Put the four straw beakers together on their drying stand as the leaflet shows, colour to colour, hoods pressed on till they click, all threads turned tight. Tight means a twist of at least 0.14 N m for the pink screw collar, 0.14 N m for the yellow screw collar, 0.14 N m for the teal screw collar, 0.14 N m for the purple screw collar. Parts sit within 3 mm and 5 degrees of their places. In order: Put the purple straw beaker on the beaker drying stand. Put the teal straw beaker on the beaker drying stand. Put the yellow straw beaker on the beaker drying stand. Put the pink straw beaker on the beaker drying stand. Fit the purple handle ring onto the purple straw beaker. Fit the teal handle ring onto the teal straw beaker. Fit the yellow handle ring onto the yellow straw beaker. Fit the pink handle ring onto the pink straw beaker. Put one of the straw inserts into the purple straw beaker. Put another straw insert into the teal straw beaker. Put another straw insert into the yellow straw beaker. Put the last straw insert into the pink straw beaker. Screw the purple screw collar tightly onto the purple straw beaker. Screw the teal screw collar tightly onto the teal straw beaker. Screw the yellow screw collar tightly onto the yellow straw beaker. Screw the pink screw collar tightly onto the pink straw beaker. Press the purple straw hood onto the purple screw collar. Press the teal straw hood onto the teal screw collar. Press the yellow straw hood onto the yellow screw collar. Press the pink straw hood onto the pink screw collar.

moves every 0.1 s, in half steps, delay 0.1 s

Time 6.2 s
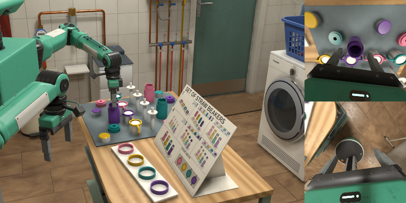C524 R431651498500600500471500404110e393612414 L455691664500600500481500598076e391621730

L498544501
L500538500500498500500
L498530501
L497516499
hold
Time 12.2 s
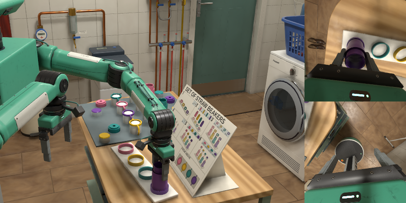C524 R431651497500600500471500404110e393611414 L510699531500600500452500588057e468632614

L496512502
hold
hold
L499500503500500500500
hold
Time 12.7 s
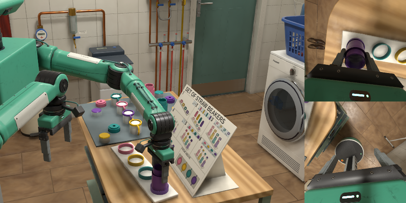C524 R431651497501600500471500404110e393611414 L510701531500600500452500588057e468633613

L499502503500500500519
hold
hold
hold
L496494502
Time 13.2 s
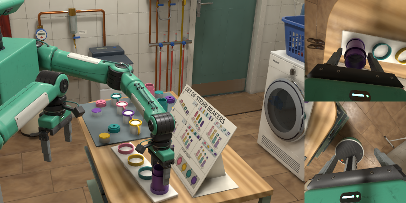C524 R431651497500600500471500404110e393611414 L510701531500600500452500588076e468633613

L496480502
L497460504
L499432507e506460503
L499412514
L498406535
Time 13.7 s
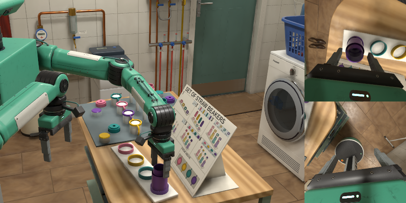C524 R431651497500600500471500404110e393611414 L510691531500600500452500588076e468629614

L495412559
L498424585
L498438598e504466588
L500452606
L499460609
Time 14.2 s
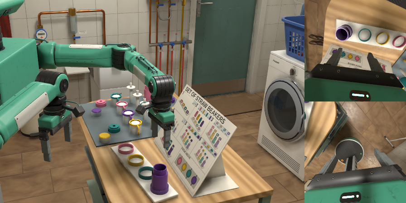C524 R431651497500600500471500404110e393611414 L511671552500600500452501588076e470617637

L498468612
L498472612e482486598
L499476614
L498480615
L498484615
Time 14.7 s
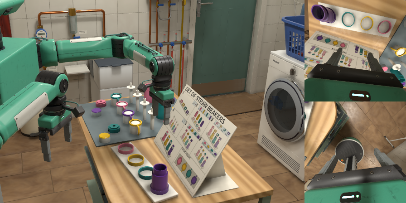C524 R431651497500600500471500404110e392611413 L511664581500600500452500588076e466614663

L499484614
L499488614e464496581
L498490615e460494578
L498490615e456496575
L499492614e455498569
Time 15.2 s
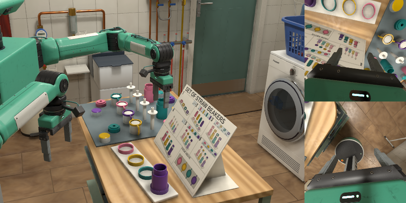C524 R431651497500600500471500404110e392611413 L511661610500600499452500588076e455614685

L500492615502500499500
L498496612
L498498612
L499502614
L499506614
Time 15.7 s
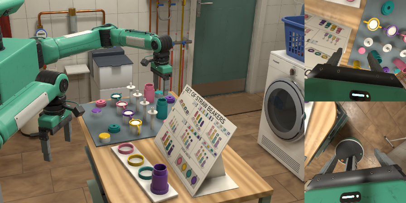C524 R431651497501600500471500404110e393612413 L511661640500600500452500588076e442615702

L498510612e452506546
L498516612e452504542
L499524609e454508538
L499538605e460518531
L499546596e467516527
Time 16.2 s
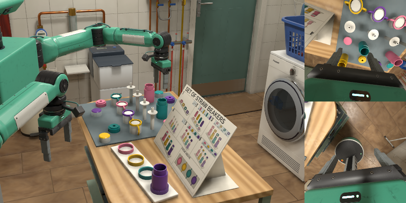C524 R431651497501600500471500404110e392611413 L512666668500600500452500588076e429617713

L498560573e475518518
L499560548e489514508
L500550525e495514503
L498534510
L498516501
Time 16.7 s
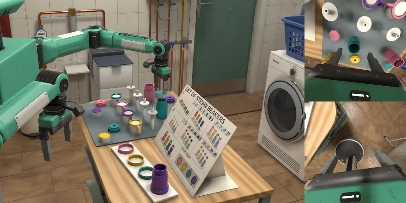C524 R431651498500600500471500404110e393611413 L512680680500600500452500588076e425621716

L497504499
hold
hold
L502508499
L504520500
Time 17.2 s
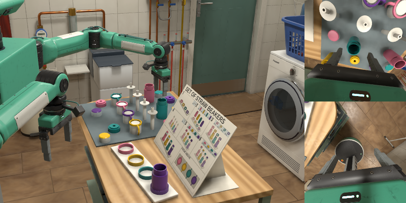C524 R431651497500600500471500404110e393611413 L512681681500600500452500588076e425621716

L509534500
L510544502
L507552501
L502558499
L499552498
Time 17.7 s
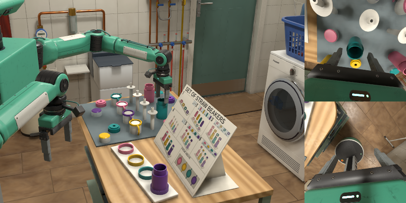C524 R431651497500600500471500404110e393611413 L514693681500600500452500588076e427625714

L497542499
L497530499
L497520499
L497508499
hold
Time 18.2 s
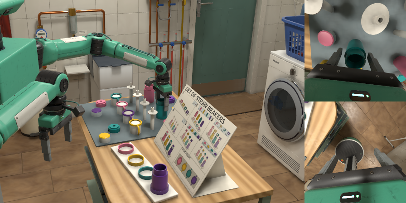C524 R431651497500600500471500404110e393611413 L514702681500600500452500588076e428628713

hold
L498498501500500500460
L498498501500500500460
L497498499500500500460
L497498499500500500490
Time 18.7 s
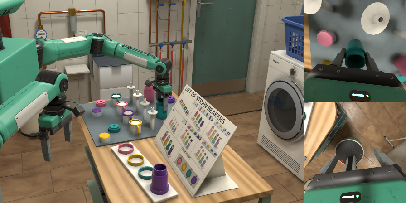C524 R431651497500600500471500404110e393611413 L514702681500600500452500588057e428628713

L497496499500500500490
L497482499500500500490e500488500
L497462499
L499432498
L498408496
L495394487
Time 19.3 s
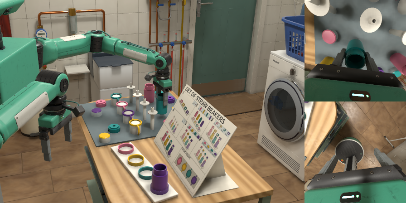C524 R431651498500600500471500404110e393611413 L514690680500600500452500588057e427624714

L493392474
L492398455e516468492
L490408439e521468484
L489422420e529470478
L487436407
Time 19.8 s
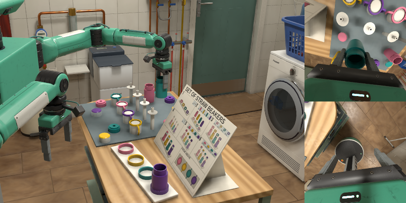C524 R431651497500600500471500404110e393611413 L512667670500600500452500588057e429618713

L485454399
L484468393
L485480390
L485488388
L484498389e547492452
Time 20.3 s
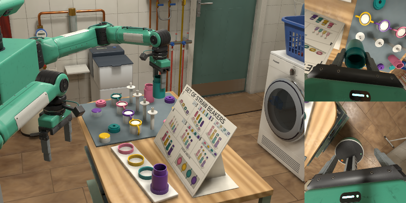C524 R431651497500600500471500404110e393612414 L509658643500600501452499588057e439614705

L484504389
L484508389
L484512389
L485514390
L484518389e546504433
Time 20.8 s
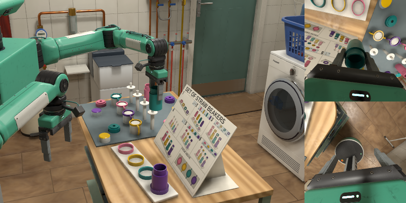C524 R431651497500600500471500404110e393612413 L506660614500600501452499588057e451613691

L485522390e545504426
L485524390e544506420
L485526395e539514420
L486526394e535512418
L486528392e532514415
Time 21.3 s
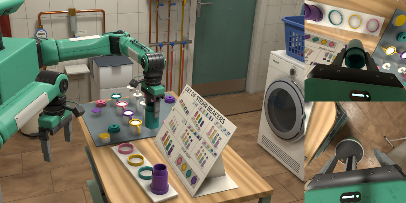C524 R431651497500600500471500404110e393611413 L502666585500600501452499588057e462615672

L485532395e528520412
L484538398e524522410
L486544406e518522415
L489552424
L493554445
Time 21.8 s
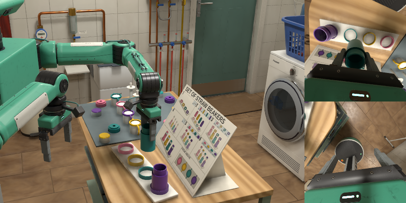C524 R431651497500600500471500404110e393612414 L499678557500600501452499588057e470621645

L495548469
L496532488
L497516499
hold
hold
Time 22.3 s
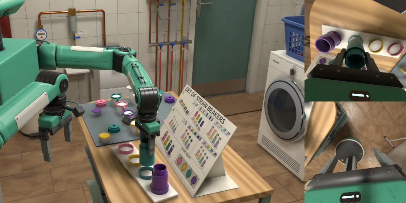C524 R431651497500600500471500404110e393612414 L498686552500600500452500588057e470625641

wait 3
L498496505
hold
hold
L497498504
hold
L499500503
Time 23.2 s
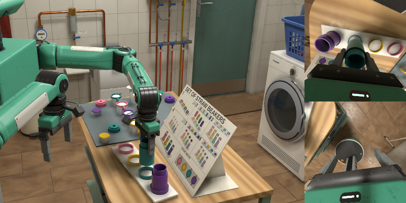C524 R431651497500600500471500404110e393612414 L498686553500600500452500588057e470625642

L498510501
L498522501
L499532503
L500536504
L499532503
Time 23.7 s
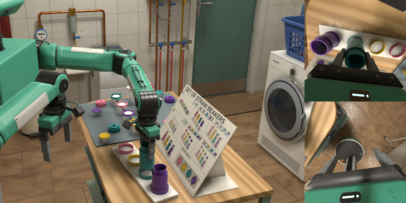C524 R431651497500600500471500404110e393612414 L498693553500600500452500588057e470629641

L499524503
L498516501e498508496
L498514501e499502498
L496514502
L497516504
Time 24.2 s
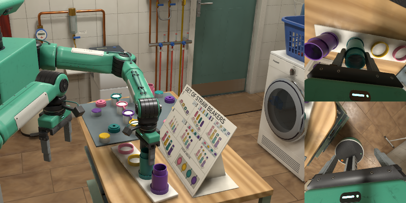C524 R431651497500600500471500404110e393612413 L498698553500600500452500588057e469631641

L499512503
L498512501
L498506501
hold
hold
hold
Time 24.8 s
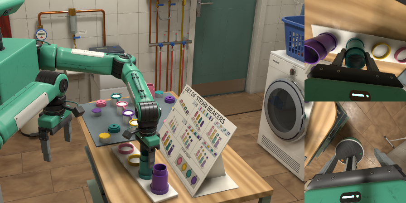C524 R431651497501600500471500404110e393612414 L498701553500600501452499588057e469632641

L498502501498500501519
hold
hold
hold
L497486504
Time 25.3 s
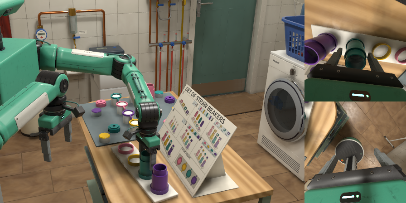C524 R431651497500600500471500404110e393612414 L498701553499600500452500588076e469633641

L497470504
L499446507
L499422514
L498406530e501450527
L499402548e497444545
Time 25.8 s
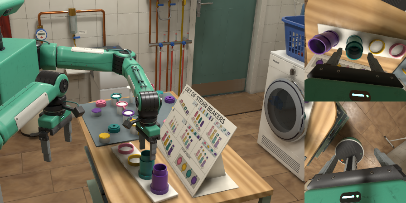C524 R431651497500600500471500404110e393612414 L498689555500600500452500588076e470628643

L501408570
L500422586500500500500
L504434597
L505448604
L506458610e471480581
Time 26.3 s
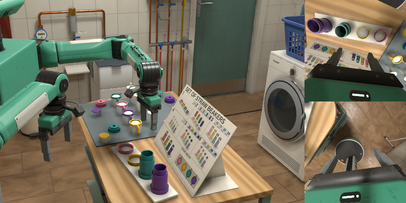C524 R431651497500600500471500404110e393612414 L499668575500600499452501588076e466617660

L508468613e466484581
L511474614e462492582
L513480613e459494576
L516484616
L518488615
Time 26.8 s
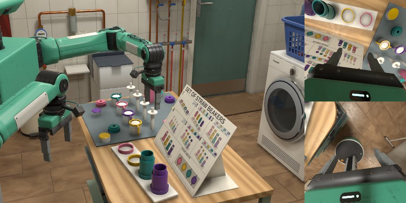C524 R431651497500600500471500404110e392611413 L503661604500600499452501588076e457613682

L522490613
L525494611
L531496613
L534500611502500499500e466502538
L540502608e476498527
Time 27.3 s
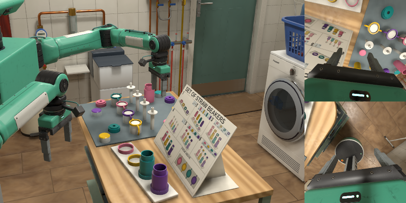C524 R431651497500600500471500404110e392611413 L511660636500600499452500588076e444614700

L548502606e481500519
L555504600e496500505
L564508595
L573514581
L582520569
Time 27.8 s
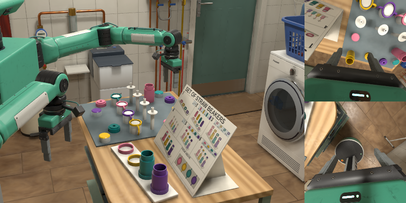C524 R431651497501600500471500404110e393611413 L524661659499600500452500588076e441614702

L590530554
L596542540
L585556523
L566566508
L538562500
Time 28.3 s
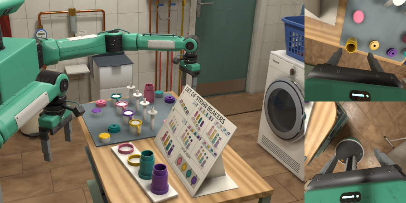C524 R432651497500600500471500404110e393611413 L548674671499600500452500588076e456620684

L517546498501500497500
L504526498e511510483
L501510497e507500487
hold
hold
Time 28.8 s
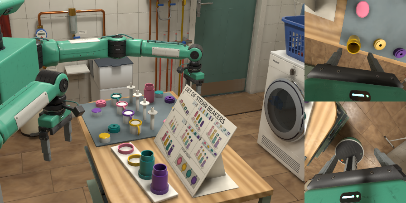C524 R431651497501600500471500404110e392611413 L551681671500600500452500588076e458622681

L497498499
hold
hold
L496498497
hold
L496498497
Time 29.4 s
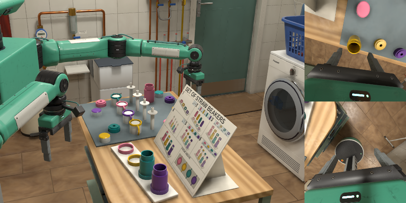C524 R431651497500600500471500404110e392611413 L551681670500600500452500588076e458622681

hold
hold
L498508501
L500520500
L503538496
L503550496
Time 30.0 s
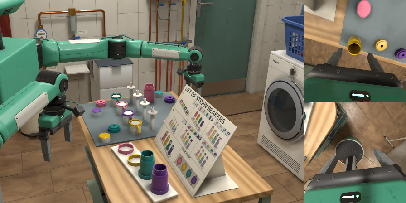C524 R431651497500600500471500404110e392611413 L551685670500600500452500588076e458624680

L501558497
L500556500
L498550501
L496538500
L496526500
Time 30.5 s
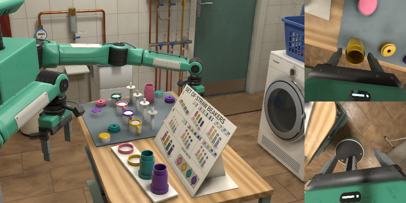C524 R431651497500600500471500404110e392611413 L552698670500600500452500588076e459630677

L497518499
L497510499
hold
hold
hold
L497496499500500500460
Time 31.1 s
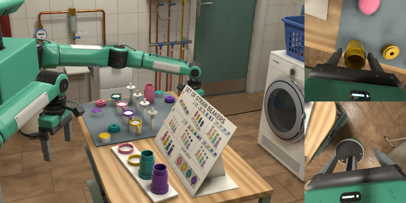C524 R431651497500600500471500404110e392611413 L552702670500600500452500588076e459633676

L497496499500500500460
L497498499500500500460
L496498502500500500490
L496488502500500500490
L496472502500500500490
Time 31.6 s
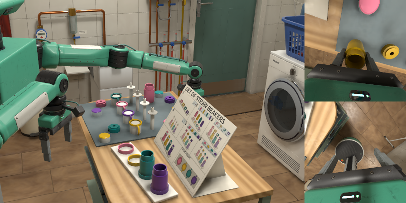C524 R431651497500600500471500404110e392611413 L552702670500600500452500588057e459632676

L497444499e502470504
L494418497e500458509
L486396494e492452520
L474390489e488450529
L457398480
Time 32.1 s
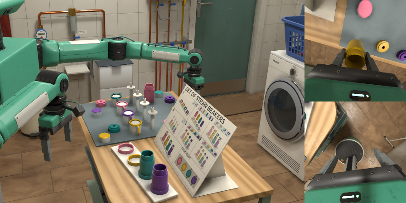C524 R431651497500600500471500404110e392611413 L550684669500600500452500588057e458624680

L442406468
L426420455
L416438445
L412454438
L411468432
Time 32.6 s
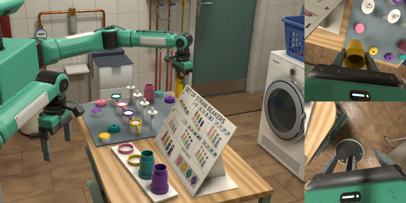C524 R431651497500600500471500404110e393612413 L532663657500600500452500588057e447615696

L412478424e480488522
L413486417
L417492413
L422498410
L428504407
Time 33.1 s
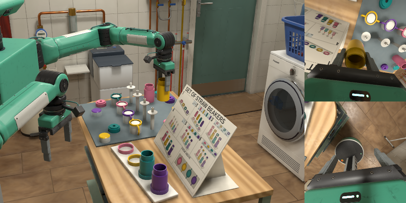C524 R431651497500600500471500404110e393612413 L511659636500600500452500588057e443614700

L432508402
L438510397e531500465
L445512398e535496459
L448516394
L452520394
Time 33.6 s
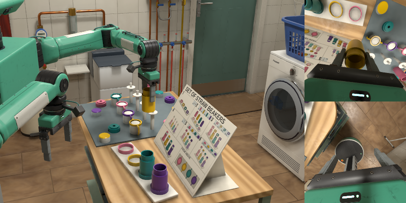C524 R431651497500600500471500404110e393611413 L497662613500600500452500588057e448613694

L460522392
L467530395
L471542400
L477554406e538522423
L484562420
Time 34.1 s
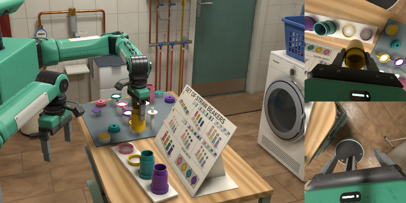C524 R431651497500600500471500404110e393611413 L488671586500600500452500588057e460617677

L490568442
L494562467
L496548488
L497526499
L496510502
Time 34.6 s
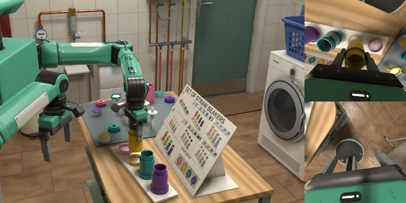C524 R431651497500600500471500404110e393611413 L486686575500600500452500588057e465625665

hold
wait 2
L499498503
L500498504
hold
hold
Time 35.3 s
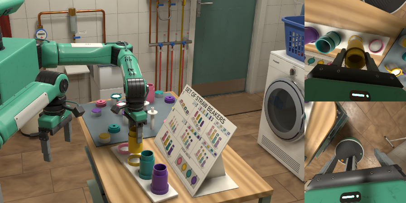C524 R431651497500600500471500404110e392611413 L486687575500600500452500588057e465626665

hold
L498508501
L498522501
L498534501
L498536501
L498530501
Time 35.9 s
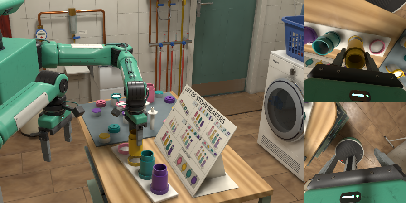C524 R431651497500600500471500404110e393611413 L486691575500600500452500588057e464628665

L498522501e501504497
L496516502e501502497
L498514501
L499514503
L499516503
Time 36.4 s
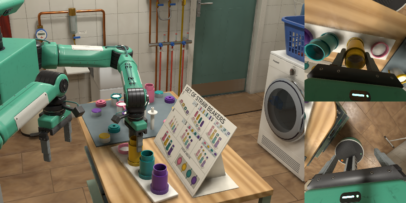C524 R431651497500600500471500404110e393612413 L486697575500600500452500588057e464630665

L498514501
L498512501
hold
hold
hold
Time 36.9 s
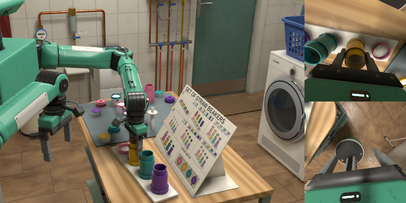C524 R431651497501600500471500404110e393611413 L486700575500600500452500588057e464632664

hold
L499502503500500500519
hold
L496500502
hold
L498488501
